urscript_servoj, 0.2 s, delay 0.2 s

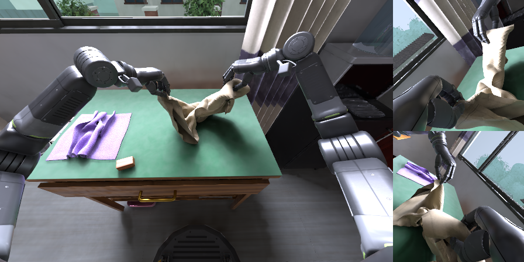R joints 81 31 -37 73 91 -79 -36, 633 -134 344, 12 28 -95, 37 88 31, 6, tips 21 42 121, 20 66 126, 5 61 126, -12 57 120, -27 57 109. L joints 83 44 -53 102 69 -63 14, 603 127 337, 24 -19 -95, -75 59 -31, 0, tips 19 -50 120, 23 -61 126, 5 -55 124, -13 -52 122, -27 -53 109. Torso joints 170. Base. Head 0 39. Camera 171 0 631, 65 0 -76, 0 -100 0
servoj([1.4165, 0.5367, -0.6482, 1.2795, 1.5950, -1.3734, -0.6214]) # right
rq_move(238) # right
set_thumb([0.021, 0.042, 0.121]) # right
set_index([0.020, 0.066, 0.126]) # right
set_middle([0.005, 0.061, 0.126]) # right
set_ring([-0.012, 0.057, 0.120]) # right
set_little([-0.027, 0.057, 0.109]) # right
servoj([1.4420, 0.7688, -0.9221, 1.7834, 1.2018, -1.0956, 0.2376]) # left
rq_move(255) # left
set_thumb([0.019, -0.050, 0.120]) # left
set_index([0.023, -0.061, 0.126]) # left
set_middle([0.005, -0.055, 0.124]) # left
set_ring([-0.013, -0.052, 0.122]) # left
set_little([-0.027, -0.053, 0.109]) # left
set_torso([0.170])
set_base([0.000, 0.000, 0.0000])
set_head([0.0001, 0.6800])

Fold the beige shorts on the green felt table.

servoj([1.4495, 0.6087, -0.6084, 1.4182, 1.5397, -1.3354, -0.4013]) # right
rq_move(255) # right
set_thumb([0.022, 0.075, 0.102]) # right
set_index([0.020, 0.037, 0.114]) # right
set_middle([0.005, 0.048, 0.120]) # right
set_ring([-0.012, 0.055, 0.120]) # right
servoj([1.5294, 0.7777, -0.8709, 1.7623, 1.2259, -1.1536, 0.2696]) # left
set_thumb([0.021, -0.078, 0.101]) # left
set_index([0.019, -0.033, 0.114]) # left
set_middle([0.005, -0.045, 0.119]) # left
set_ring([-0.012, -0.052, 0.122]) # left
